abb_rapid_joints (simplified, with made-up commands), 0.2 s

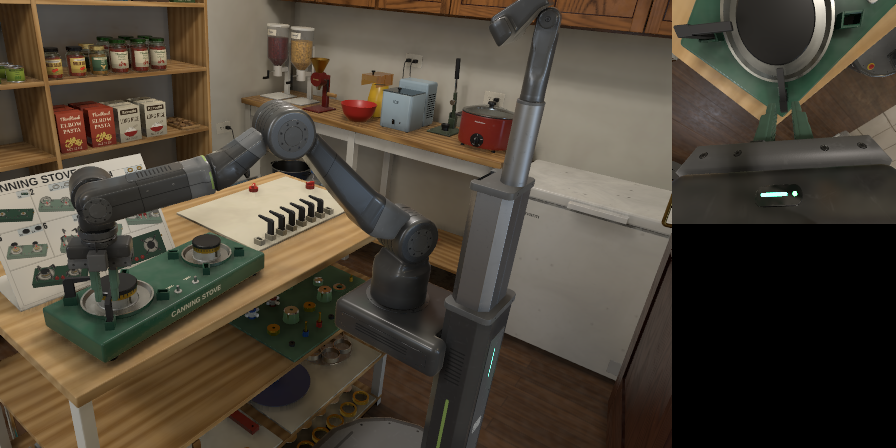R joints -67 56 43 0 80 105, 390 600 142, 0 0 -100, -62 -78 0, 19. Torso joints 505. Base. Camera -493 1019 732, 55 -72 -42, -78 -63 7
MoveAbsJ [-66.7,56.5,43.0,-0.1,80.3,105.1], v10, fine, tool0;
g_MoveTo 19.4;
Set_torso [505.5];
Set_base [0.0,0.0,0.0];

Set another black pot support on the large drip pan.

MoveAbsJ [-65.1,52.4,47.5,-0.1,79.9,101.9], v200, fine, tool0;
